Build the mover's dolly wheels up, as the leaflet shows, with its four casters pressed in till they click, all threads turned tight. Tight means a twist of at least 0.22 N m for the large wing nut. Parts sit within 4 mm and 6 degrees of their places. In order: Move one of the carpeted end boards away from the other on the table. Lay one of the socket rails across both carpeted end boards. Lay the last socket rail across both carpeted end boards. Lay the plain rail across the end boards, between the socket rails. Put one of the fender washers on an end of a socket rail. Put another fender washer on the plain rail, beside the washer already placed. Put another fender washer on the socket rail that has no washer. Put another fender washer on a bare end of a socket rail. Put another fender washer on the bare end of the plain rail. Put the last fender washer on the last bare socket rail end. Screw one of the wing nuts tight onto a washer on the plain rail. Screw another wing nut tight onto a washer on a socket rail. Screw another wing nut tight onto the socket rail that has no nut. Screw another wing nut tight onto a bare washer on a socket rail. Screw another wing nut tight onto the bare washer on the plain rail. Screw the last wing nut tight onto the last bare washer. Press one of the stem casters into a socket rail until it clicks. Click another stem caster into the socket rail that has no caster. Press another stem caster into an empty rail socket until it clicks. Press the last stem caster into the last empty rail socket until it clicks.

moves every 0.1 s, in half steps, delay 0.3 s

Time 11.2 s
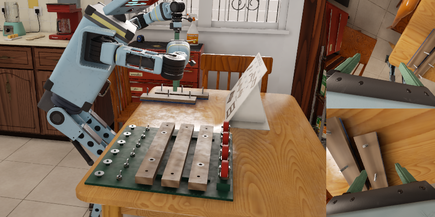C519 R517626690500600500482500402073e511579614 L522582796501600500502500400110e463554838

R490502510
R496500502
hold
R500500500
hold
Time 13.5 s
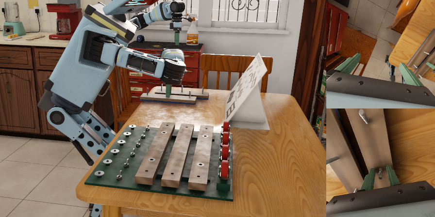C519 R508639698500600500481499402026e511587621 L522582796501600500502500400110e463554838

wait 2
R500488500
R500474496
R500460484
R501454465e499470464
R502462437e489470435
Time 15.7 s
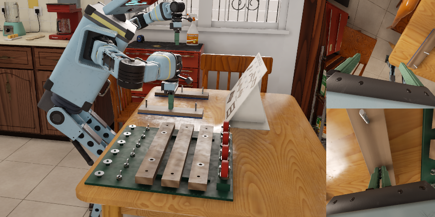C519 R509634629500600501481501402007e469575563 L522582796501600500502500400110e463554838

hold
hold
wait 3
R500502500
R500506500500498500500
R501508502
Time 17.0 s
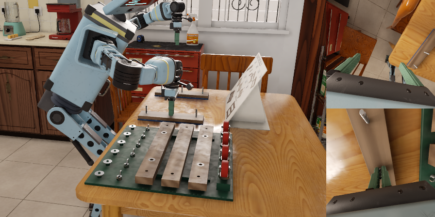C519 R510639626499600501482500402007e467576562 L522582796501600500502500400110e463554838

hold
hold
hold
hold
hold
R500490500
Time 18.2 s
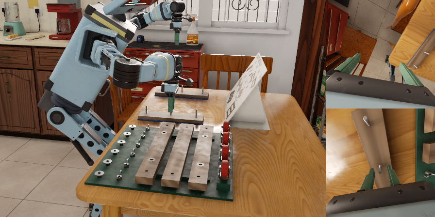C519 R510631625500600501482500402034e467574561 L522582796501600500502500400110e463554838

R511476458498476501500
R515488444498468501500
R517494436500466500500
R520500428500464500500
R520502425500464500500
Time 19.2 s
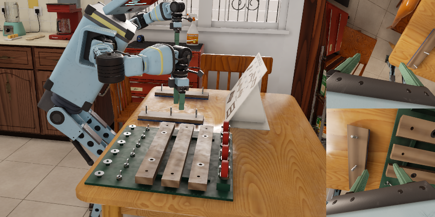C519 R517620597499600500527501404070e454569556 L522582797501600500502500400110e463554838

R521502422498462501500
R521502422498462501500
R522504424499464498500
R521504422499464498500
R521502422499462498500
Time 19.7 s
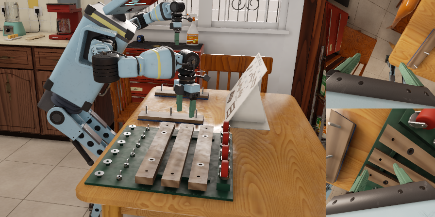C519 R523620576499600500558501419070e450568555 L522582797501600500502500400110e463554838

R523502421499462498500e515498503
R524502423499464498500e523496504
R522502424500464500500
R520502425499462498500
R521504429497464499500
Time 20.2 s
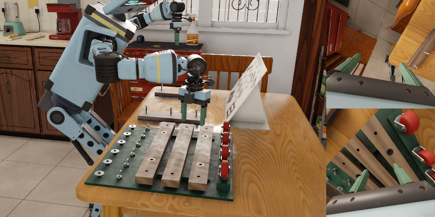C519 R529621555499600500582501443070e452568556 L522582796501600500502500400110e463554838

R519506435497464499500
R517506443499468498500
R514508451499474498500
R511512466
R506514478498494501500
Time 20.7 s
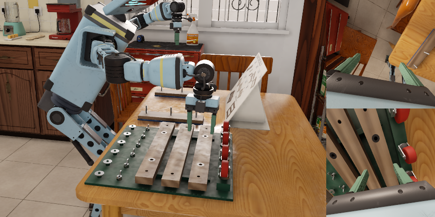C519 R534622536499600500596501473070e460569558 L522582796501600500502500400110e463554838

R502508487
hold
hold
hold
hold
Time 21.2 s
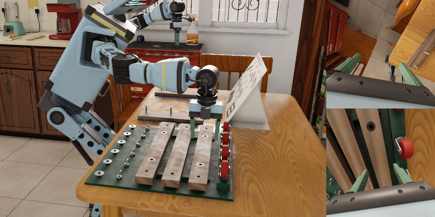C519 R536625529499600499599501483070e466570561 L522582796501600500502500400110e463554838

R500512500
R500526500
R499542498
R499550498499502498500
R499548498
R500540500
R500532500
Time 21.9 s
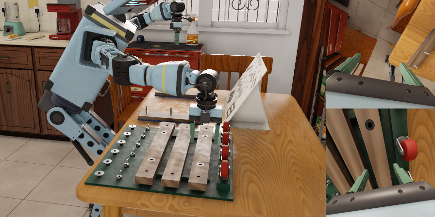C519 R536630529499600499599501483070e466572561 L522582797501600500502500400110e463554838

R500524500
R498512501
hold
R500500500
R502500499500500500470
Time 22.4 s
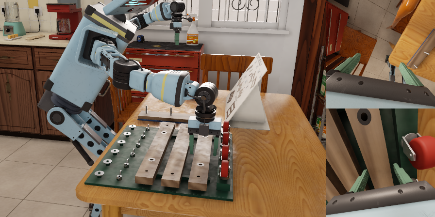C519 R536640529500600499598500482070e466575561 L522582796501600500502500400110e463554838

hold
R500500500
hold
hold
hold
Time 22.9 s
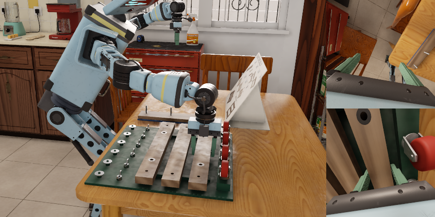C519 R536640529500600499598500482054e467575561 L522582796501600500502500400110e463554838

R500488500
R500474500
R501448502e497474495
R499430507e490472494
R499430523e486480492
R502444545e482484492
R507464576
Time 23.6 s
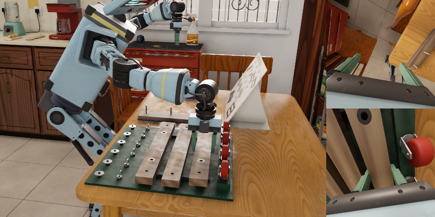C519 R536635529500600499598500482053e466573561 L522582796500600500502500400110e463554838

R510478602
R509490620
R510494627
R511498628
R510498631e525498509
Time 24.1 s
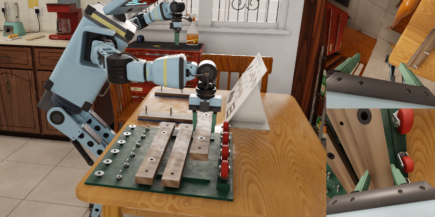C519 R537623544500600498598500482053e461569559 L522582796501600500502500400110e463554838

R509498629
R510498631
R512498630
R512498630
R512498630
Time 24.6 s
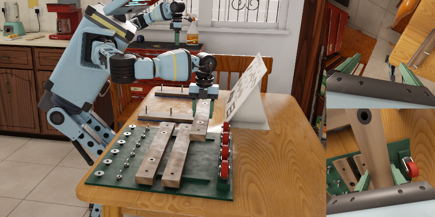C519 R540622578500600499598500481053e465570560 L522582796500600500502500400110e463554838

R510498631e565504544
R509498629e566504550
R510498627e567504557
R510500627e571504566
R511496628e566506571
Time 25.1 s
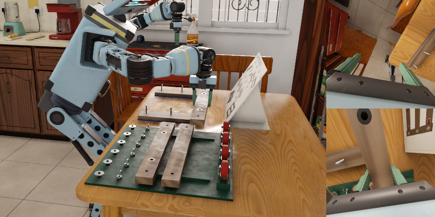C519 R543622613500600499598500481053e480572569 L522582796500600500502500400110e463554838

R510498627e564506579
R508500623e560504584
R508506605e549504576
R507512583e535510563
R505516550e519508540
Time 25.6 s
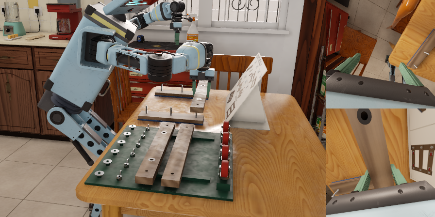C519 R546622648500600499598500482053e499574587 L522582796501600500502500400110e463554838

R502518524
R499512507
hold
R500498500
hold
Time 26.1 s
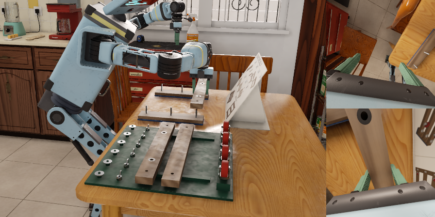C519 R547626667500600499598499482053e507576601 L522582797501600500502500400110e463554838

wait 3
R500504500
R500512500
R500514500
R500510500
R500506500
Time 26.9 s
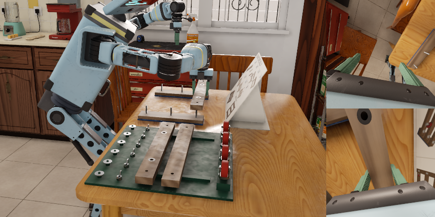C519 R547628667500600499598499482053e507576602 L522582797501600500502500400110e463554838

R498506501
hold
R500500500
hold
hold
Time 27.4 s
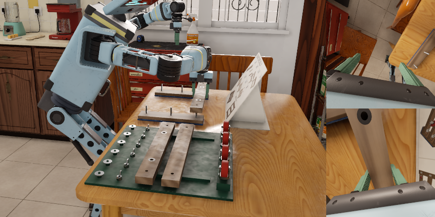C519 R547631667500600499598499482053e506578602 L522582797501600500502500400110e463554838

R500504500
R500512500
R500518500
R500520500
R500522500
R498522501
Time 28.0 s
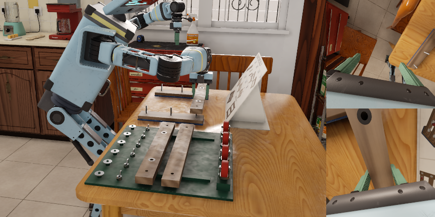C519 R547632667500600499598499482053e506579602 L522582796501600500502500400110e463554838

R498518501
R500514500
hold
R500502500
hold
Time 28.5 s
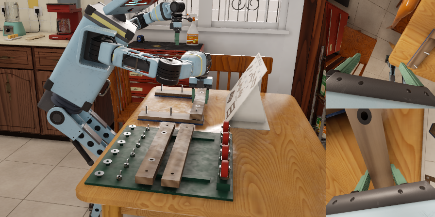C519 R547638667500600499598499482053e506582602 L522582796501600500502500400110e463554838

hold
R500502500500500500516
hold
hold
hold
hold
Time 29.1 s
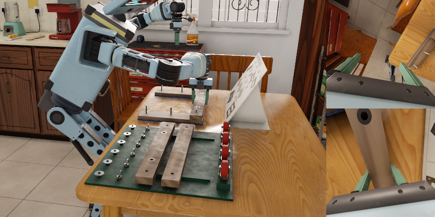C519 R547639667500600499598500482060e506582602 L522582796501600500502500400110e463554838

hold
R499488498
R499474498
R499450498
R497436495e503464494
R491436480
R483448457
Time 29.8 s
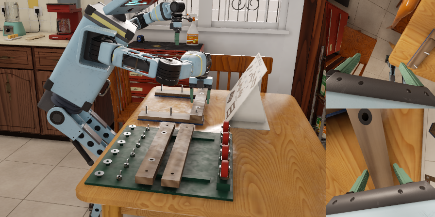C519 R547637667500600500598499482069e506582602 L522582796501600500502500400110e463554838

R471464427
R464480401
R456494387
R454500384e423488410
R455500381
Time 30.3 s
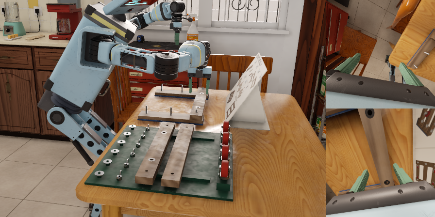C519 R543623658501600499598499482069e502574593 L522582797501600500502500400110e463554838

R454500379
R452500380
R454500379
R455500381
R453500382
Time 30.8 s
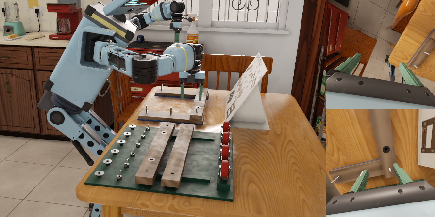C519 R531622626500600500598500482069e480572569 L522582797501600500502500400110e463554838

R452500380
R454502379
R455500381
R453500382
R453500382
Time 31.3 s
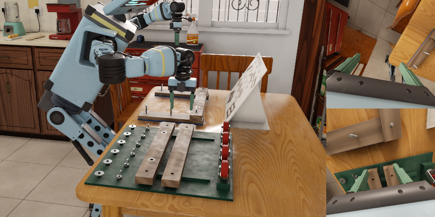C519 R519622594500600500598500482069e452569556 L522582796501600500502500400110e463554838

R454500379e435488497
R455500381
R455502385
R461506403 L500500500
R469508419
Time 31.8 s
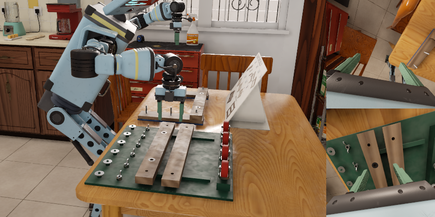C519 R506622562500600500598500482069e430564553 L522582797501600500502500400110e463554838

R480512447
R489514472
R497510490
hold
hold
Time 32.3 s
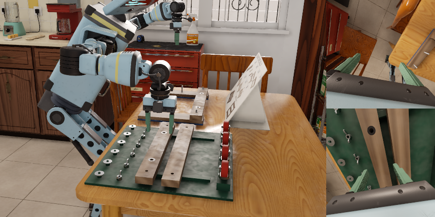C519 R497623538500600500598500482069e422562554 L522582796501600500502500400110e463554838

hold
hold
R500510500
R500524500
R500542500
R502552499
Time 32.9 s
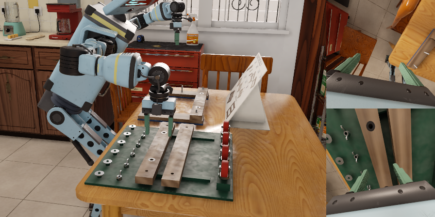C519 R496625537500600500598500482069e422562554 L522582796501600500502500400110e463554838

R501548497
R500540500
R498530501
R500524500
R500512500
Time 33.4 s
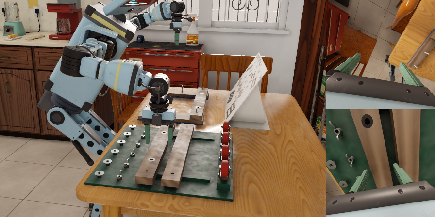C519 R496635536499600500598500482069e424562554 L522582796501600500502500400110e463554838

hold
hold
R500500500500500500470
hold
hold
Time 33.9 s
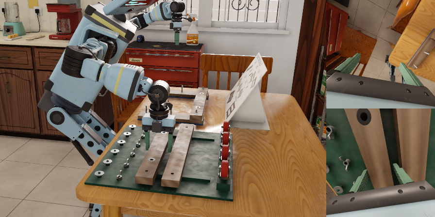C519 R496640536500600500598500482069e425563553 L522582796501600500502500400110e463554838

hold
hold
hold
R500488500e497506499
R500472500
R501448502
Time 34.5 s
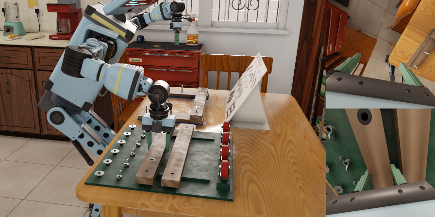C519 R496640536500600500598500482053e425563553 L522582796501600500502500400110e463554838

R498430508
R498430526
R499444548
R499464581
R498480608e494502501
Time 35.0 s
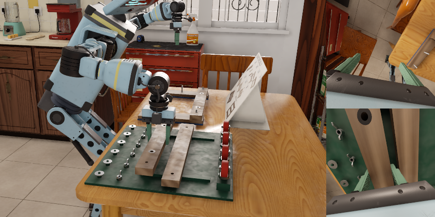C519 R496631537500600500598500482053e422562554 L522582796501600500502500400110e463554838

R500492625e504504500
R503498631e517506498
R507500633e534512495
R511500633
R514498634
